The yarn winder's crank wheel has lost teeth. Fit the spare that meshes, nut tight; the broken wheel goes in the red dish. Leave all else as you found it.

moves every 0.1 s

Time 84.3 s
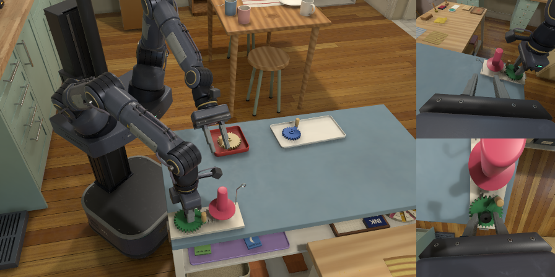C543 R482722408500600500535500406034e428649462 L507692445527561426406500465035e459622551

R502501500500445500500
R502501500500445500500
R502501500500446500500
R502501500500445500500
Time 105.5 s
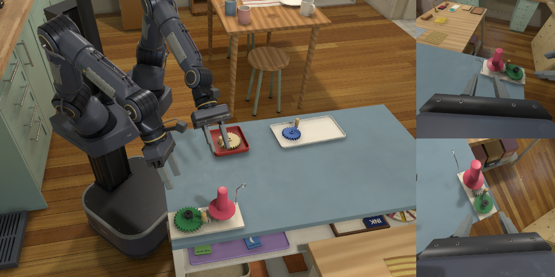C543 R473695417532589468480473406060e399616483 L507692445527561426406500465035e459622551

R499499503497500497500
hold
hold
hold
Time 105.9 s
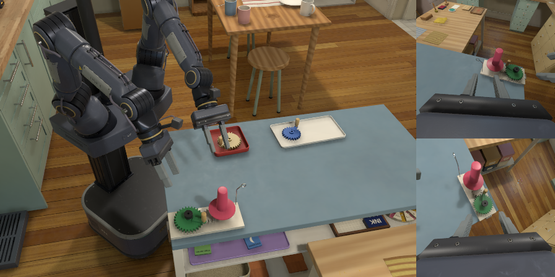C543 R472694418535586464478470407060e397615485 L507692445527561426406500465035e459622551

hold
hold
hold
hold
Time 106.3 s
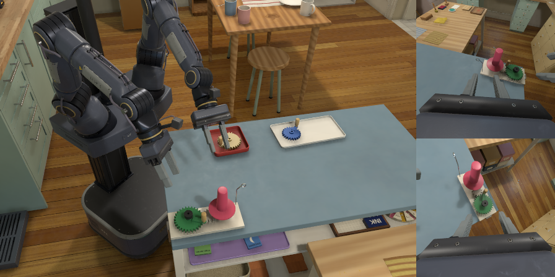C543 R472694418535586464478470407060e397615485 L507692445527561426406500465035e459622551

R501501500
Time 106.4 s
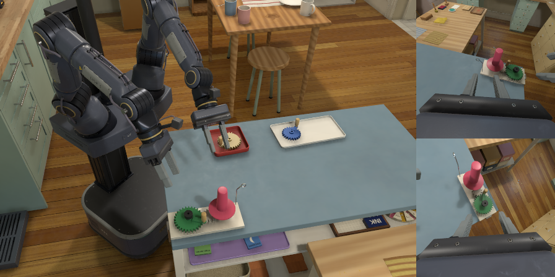C543 R472694418535586464478470407060e397615485 L507692445527561426406500465035e459622551

hold
hold
hold
hold
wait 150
done
